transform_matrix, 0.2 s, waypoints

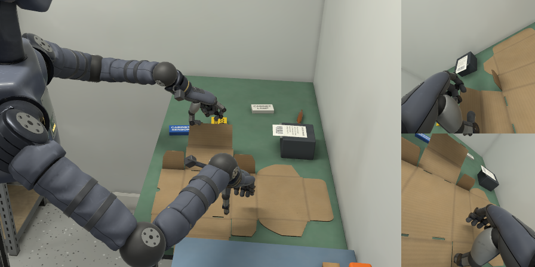R 583 -48 870, 4 6 -100, 61 79 7, 69, tips 15 5 124, 21 89 126, 4 89 125, -12 90 122, -26 88 110. L 572 239 960, 15 2 -99, -99 -4 -15, 26, tips 16 -18 107, 16 -75 108, 6 -43 74, -10 -40 66, -22 -39 60. Base. Camera 240 -1197 1785, 18 84 -50, 98 -20 2
right matrix: -0.790 0.611 0.043 0.583 0.613 0.788 0.059 -0.048 0.002 0.073 -0.997 0.870; gripper: 0.069; thumb: 0.015 0.005 0.124; index: 0.021 0.089 0.126; middle: 0.004 0.089 0.125; ring: -0.012 0.090 0.122; little: -0.026 0.088 0.110
left matrix: 0.041 -0.988 0.151 0.572 -0.999 -0.039 0.019 0.239 -0.013 -0.152 -0.988 0.960; gripper: 0.026; thumb: 0.016 -0.018 0.107; index: 0.016 -0.075 0.108; middle: 0.006 -0.043 0.074; ring: -0.010 -0.040 0.066; little: -0.022 -0.039 0.060
base: 0.000 0.000 0.000

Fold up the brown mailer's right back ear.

right matrix: -0.780 0.624 0.046 0.586 0.626 0.778 0.063 -0.058 0.004 0.078 -0.997 0.872; thumb: 0.015 0.004 0.124; middle: 0.004 0.089 0.126; ring: -0.012 0.089 0.122; little: -0.028 0.092 0.108
left matrix: -0.125 -0.985 0.121 0.569 -0.992 0.124 -0.009 0.198 -0.006 -0.121 -0.993 0.951; index: 0.016 -0.075 0.107; ring: -0.010 -0.041 0.066; little: -0.021 -0.039 0.060
base: 0.000 0.000 -0.001
